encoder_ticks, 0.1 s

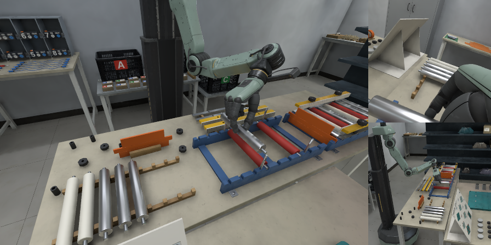R joints -15 18 95 -52 -103 98, 642 -32 155, 34 -18 -92, -8 -98 16, 13, tips 19 34 148, 20 78 150, 8 54 76, -13 52 67. Torso joints 720. Base. Camera 937 -402 487, -71 38 -59, 46 89 2
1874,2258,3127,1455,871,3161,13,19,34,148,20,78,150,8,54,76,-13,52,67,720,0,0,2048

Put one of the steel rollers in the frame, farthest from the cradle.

1806,2295,3094,1464,822,3209,0,23,64,138,25,48,139,8,54,76,-13,51,68,720,0,0,2048
